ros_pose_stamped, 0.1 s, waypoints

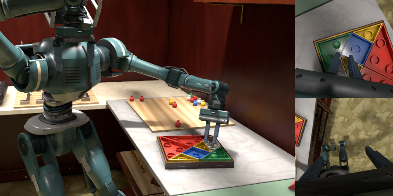R 356 -217 399, 0 0 -100, 0 -100 0, 110. L 593 239 80, 13 -41 -90, -96 -29 -1, 22. Base. Camera 1242 -884 600, -63 73 -27, 75 66 3
right_pose: {position: {x: 0.3555, y: -0.2172, z: 0.3993}, orientation: {x: -1.000, y: 0.000, z: 0.000, w: 0.000}}
right_gripper: {position: 0.1100}
left_pose: {position: {x: 0.5929, y: 0.2390, z: 0.0803}, orientation: {x: 0.782, y: -0.583, z: 0.180, w: 0.127}}
left_gripper: {position: 0.0222}
base: {forward: 0.0000, left: 0.0000, turn_left: 0.000}

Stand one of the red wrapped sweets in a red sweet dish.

right_pose: {position: {x: 0.3554, y: -0.2172, z: 0.3994}, orientation: {x: -1.000, y: 0.000, z: 0.000, w: 0.000}}
left_pose: {position: {x: 0.4957, y: 0.3018, z: 0.0794}, orientation: {x: 0.785, y: -0.579, z: 0.178, w: 0.127}}
base: {forward: -0.0005, left: 0.0008, turn_left: -0.001}
